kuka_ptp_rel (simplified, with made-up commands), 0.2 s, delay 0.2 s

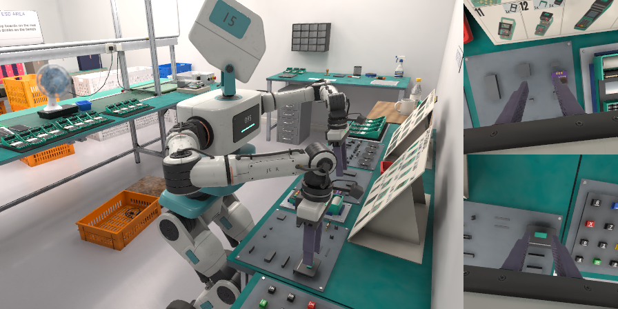R joints 101 55 -95 91 96 -94 36, 495 -329 815, 0 0 -100, -1 -100 0, 44. L joints 100 42 -90 111 90 -90 68, 459 162 830, 17 0 -98, -1 -100 0, 52. Torso joints 193. Base. Camera 659 -983 1361, -47 79 -39, 87 50 -3

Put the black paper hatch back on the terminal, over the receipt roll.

R: PTP_REL {A1 -1.27, A2 0.14, A3 -0.26, A4 0.29, A5 -0.76, A6 1.31, A7 0.10}
